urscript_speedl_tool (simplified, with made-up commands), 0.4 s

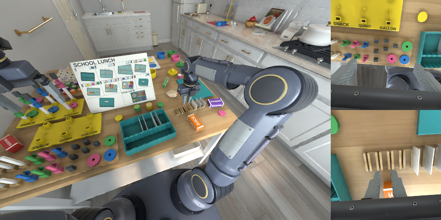R 122 454 463, 0 100 0, 93 1 36, 20. L -396 246 242, 0 100 0, 95 0 32, 110. Base. Head -19 49. Camera 543, 0 75 66, 100 0 0

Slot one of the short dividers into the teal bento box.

right: speedl(in_tool([0.019, 0.149, -0.001, -0.02, 0.01, 0.03]), a=5)
right: rq_move(209)
left: speedl(in_tool([0.000, 0.001, 0.000, 0.00, 0.00, 0.00]), a=5)
left: rq_move(0)
set_base([0.000, 0.000, 0.000])
set_head([0.00, 0.00])
